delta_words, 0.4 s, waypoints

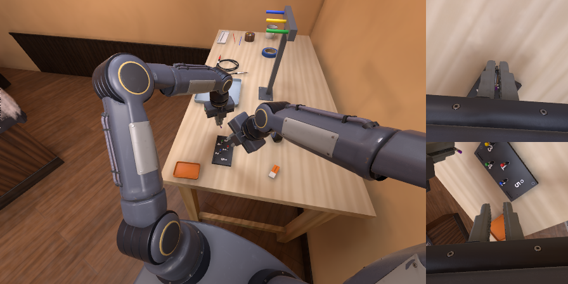R 67 474 378, -32 87 38, 56 50 -66, 16. L 27 554 547, 3 99 12, 95 -6 30, 5. Camera 627, 0 79 62, 100 0 0

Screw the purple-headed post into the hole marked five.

R right 0 L left 4 up 9 near 55 tipnear 21 ccw 10 tipright 13 close 5
